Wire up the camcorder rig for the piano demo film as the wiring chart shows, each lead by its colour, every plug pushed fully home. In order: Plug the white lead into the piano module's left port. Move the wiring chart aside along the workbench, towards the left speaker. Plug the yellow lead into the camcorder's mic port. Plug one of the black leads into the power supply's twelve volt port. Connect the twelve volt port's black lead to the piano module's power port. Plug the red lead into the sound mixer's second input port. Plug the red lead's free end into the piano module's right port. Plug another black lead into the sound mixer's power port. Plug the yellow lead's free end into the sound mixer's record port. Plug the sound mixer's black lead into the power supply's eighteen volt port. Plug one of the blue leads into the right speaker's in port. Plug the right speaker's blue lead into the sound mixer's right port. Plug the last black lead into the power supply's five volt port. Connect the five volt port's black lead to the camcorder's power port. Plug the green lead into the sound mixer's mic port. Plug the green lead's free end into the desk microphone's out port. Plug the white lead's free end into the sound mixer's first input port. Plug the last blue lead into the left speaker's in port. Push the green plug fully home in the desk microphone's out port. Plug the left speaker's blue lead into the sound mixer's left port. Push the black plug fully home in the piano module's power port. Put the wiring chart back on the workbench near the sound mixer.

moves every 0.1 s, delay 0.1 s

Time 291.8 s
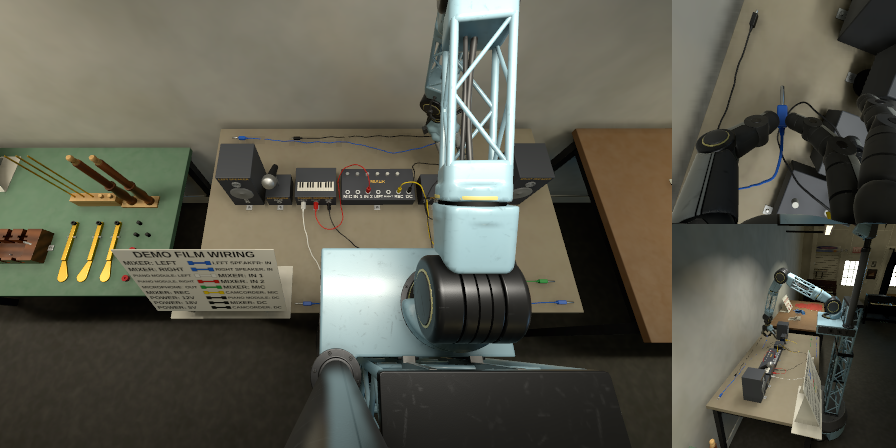C569 R599738422535593515534502406006t500482675i530595676m500512678r470595677e549567376 E500569

R489488473501490507500e457489492
R490490473501491505500t500528486m500458473e452498494
R492491472501492504500t500523490i500495502m500465480r500496501e455503495
R495492468502491503500t500518493i500493503m500472486r500495502e457507496
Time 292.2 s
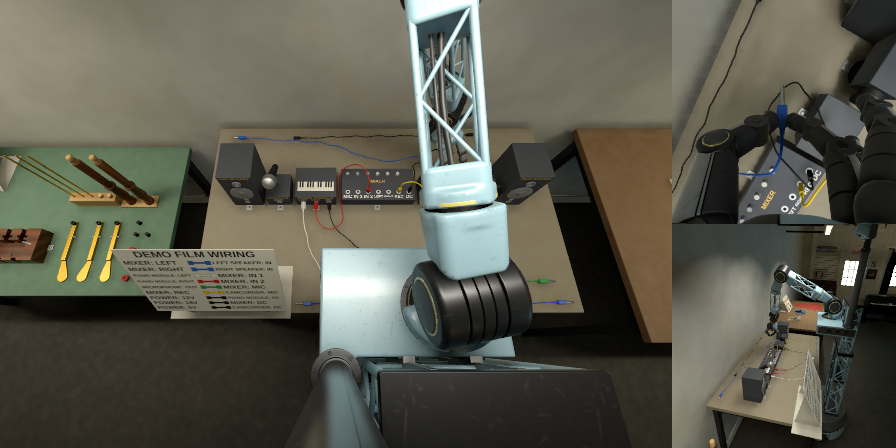C569 R595732410524595521547508412006t500482675i530593677m500512678r470593677e529565372 E500569

R495493463502490503500t500515494i500496502m500476489e461510496
R496494458503489503500i500501500r500499500e467514498
R497496454504488503500t500517493i500503498m500475487r500502499
R501498451504487502500t500520491i500504498m500470484r500504498
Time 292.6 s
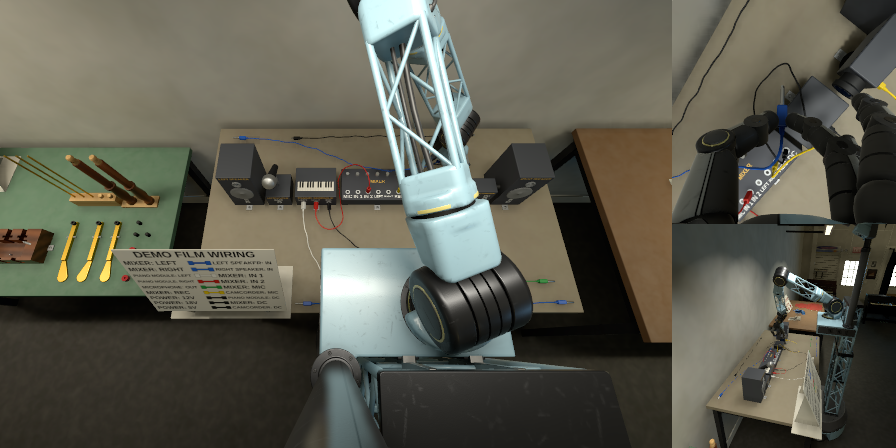C569 R592730393515594529560515421007t500481676i530591678m500512678r470590678e514571372 E500569

R504500451504487501500t500523490m500466481
R508503451504488500500t500526488m500462477
R511506451504488499500t500529485m500458473
R517508452505487499500t500530485m500456471r500501500
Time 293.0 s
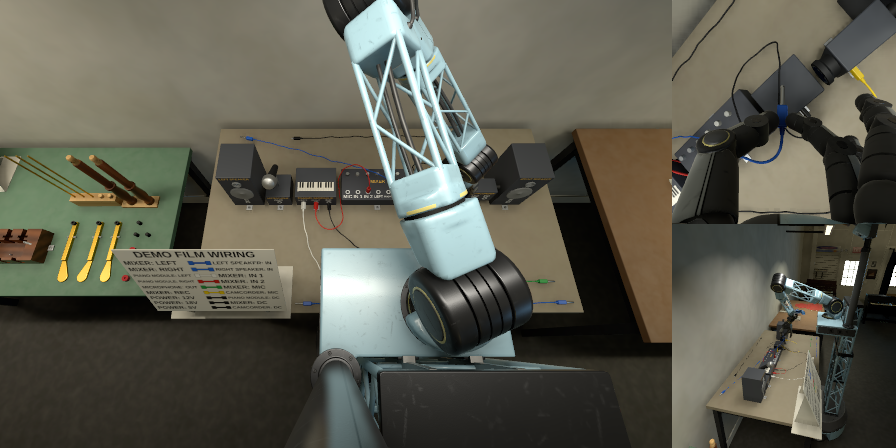C569 R594730374510593536572519433006t500482676i530594677m500512678r470593677e512580375 E500569

R522511455505487498500
R528513459505487497500
R534515463505488496500e550567519
R540517468505488495500
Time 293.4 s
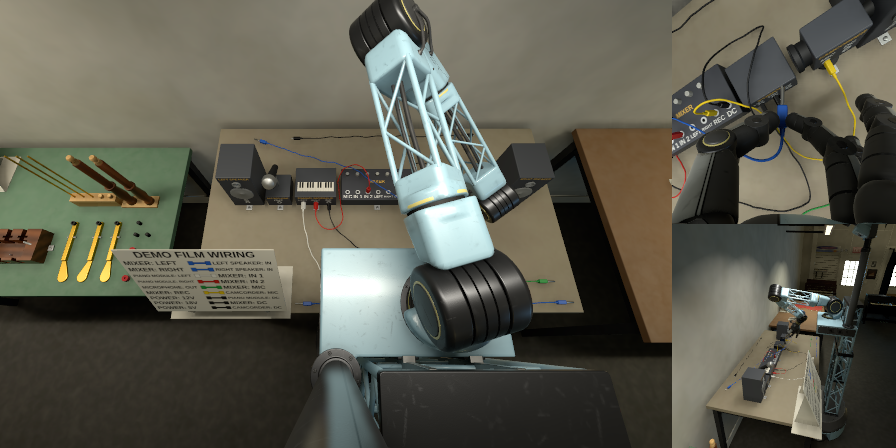C569 R606735354506589546586519452006t500482676i530594677m500512678r470594677e529609386 E500569

R544520475505488495500
R549520483505489495500e559557503
R551520489504490494500e553551497
R550521494504490494500e548545494
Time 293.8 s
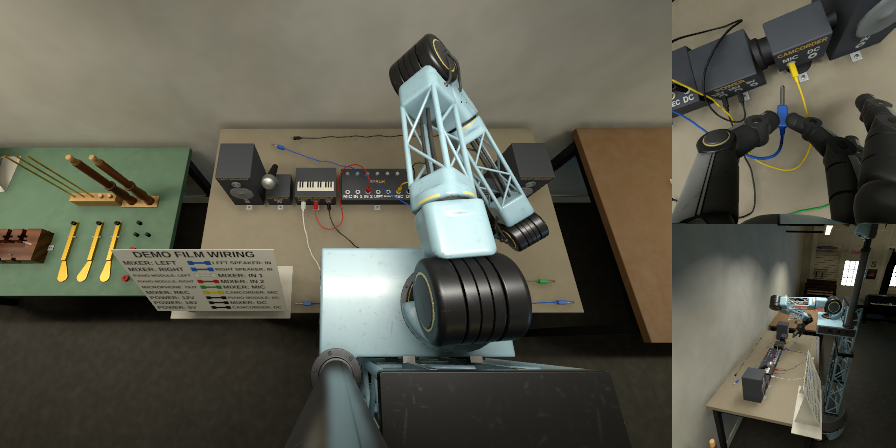C569 R626743347505585553594514469006t500482676i530594677m500512678r470594677e552634388 E500569

R550522499504491493500e543538492
R550522503504492493500e538534490
R549523507504492493500e540525489
R547524510503492493500e546509489
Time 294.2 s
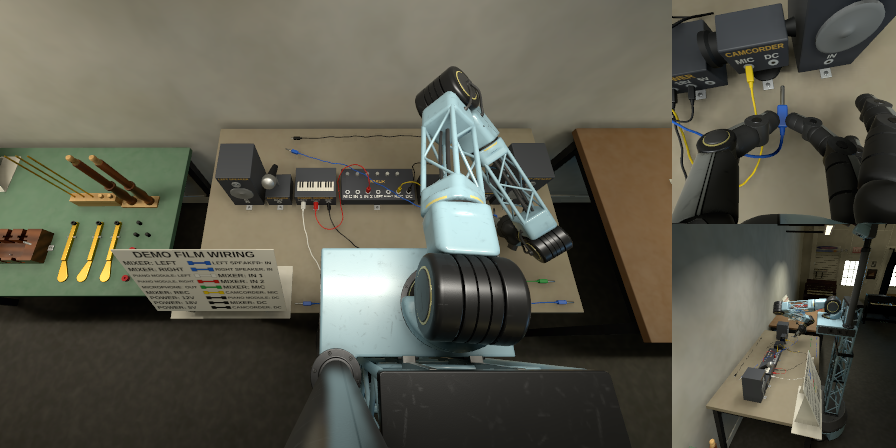C569 R648753348505581558598506483006t500482676i530594677m500512678r470594677e571649384 E500569

R545523512503492492500
R540523513503493492500
R531522512503493493500
R522519511502494494500e518506493
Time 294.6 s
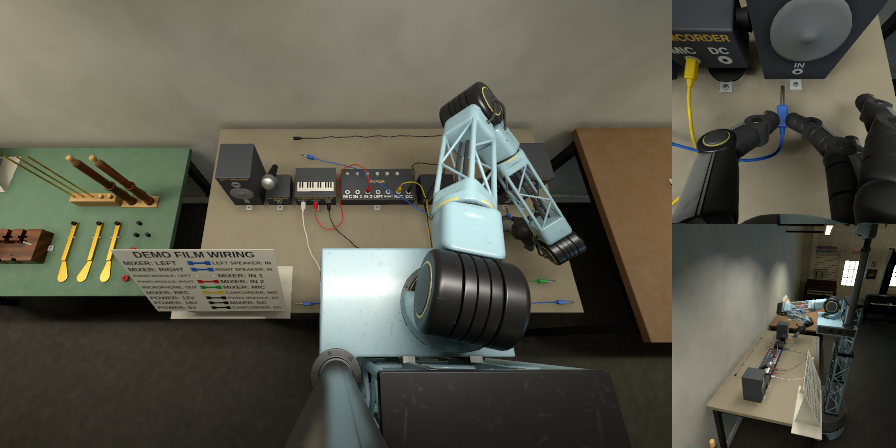C569 R665763353505578563600497496006t500482676i530594677m500512678r470594677e585655379 E500569

R514515509502496495500e518497495
R508509507501498496500e510495498
R503506504500499497500t500529485e501502499
Rt500526487m500460475r500499500
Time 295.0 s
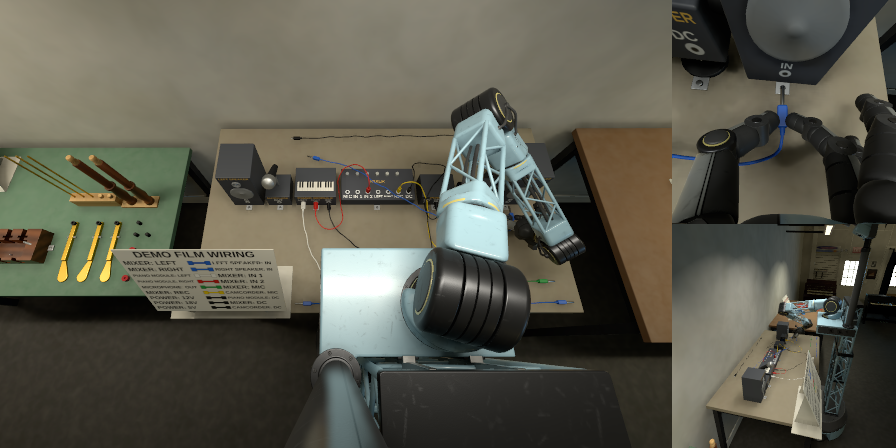C569 R669767356506576564600492500006t500482676i530594677m500512678r470594677e590655377 E500569

Rt500521490i500498501m500467481r500497501
Rt500516493i500496502m500474487r500495502
Rt500514494i500498501m500477489r500498501
Ri500501500r500501500
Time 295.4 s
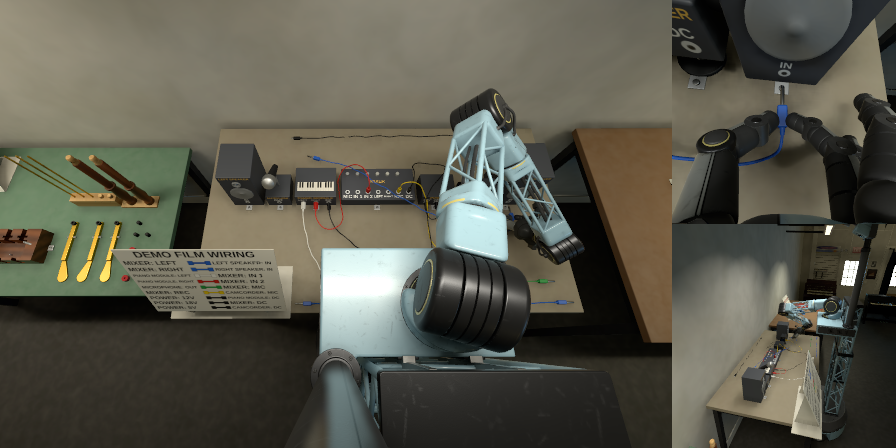C569 R669768356507576564600491500007t500482676i530591678m500512678r470591678e590655377 E500569

Ri500502499r500503499
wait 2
R500500503501501500500i500502499r500501499
R500500506
R500500508501501500500
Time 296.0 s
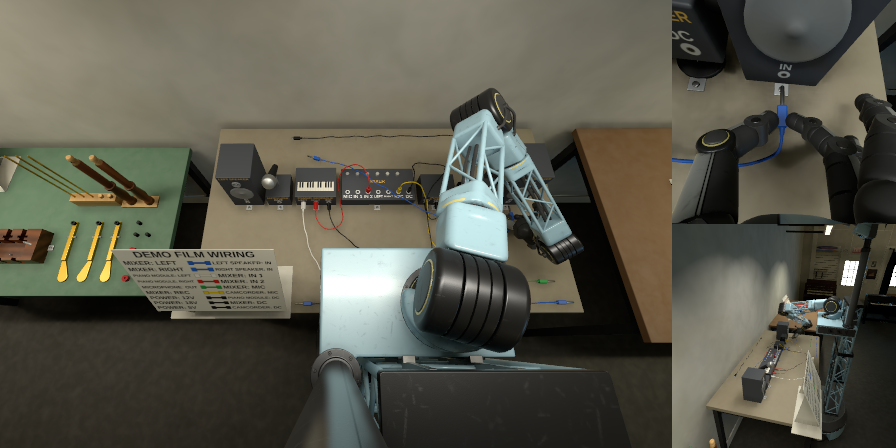C569 R669768357507576565600491499007t500481676i530593677m500512678r470593677e590655377 E500569

R500500510500501500500
R500500510500501500500
R500499509
R500499507
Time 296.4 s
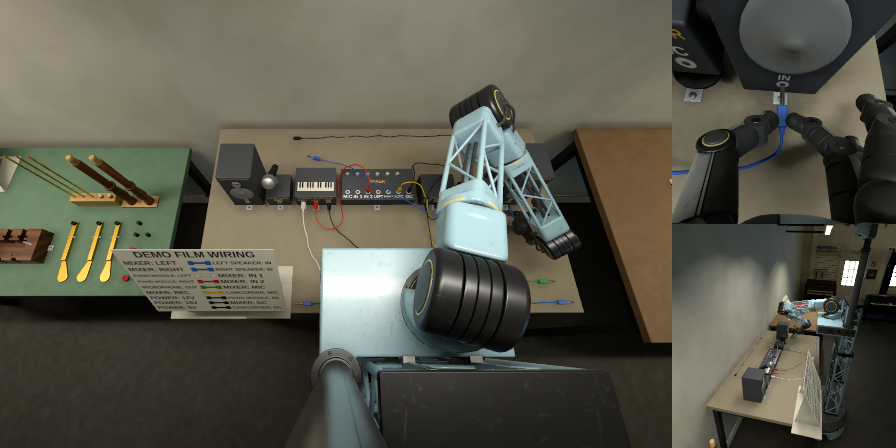C569 R669768361508576565600491498007t500481676i530594677m500512678r470594676e589652378 E500569

R500500506
hold
hold
hold
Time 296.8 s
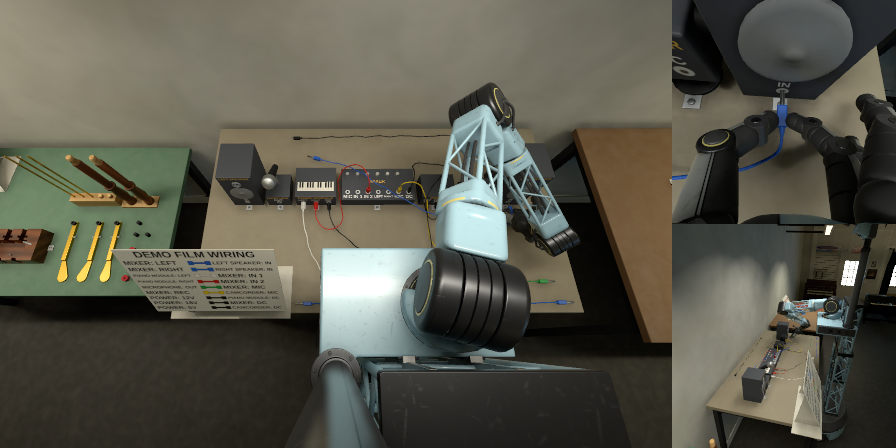C569 R669768363508576565600491498007t500481676i530594677m500512678r470594676e588652379 E500569

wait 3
R500500502
R500500505
R500500509e495499502
R500500512t500518493m500473486r500501500e492499503
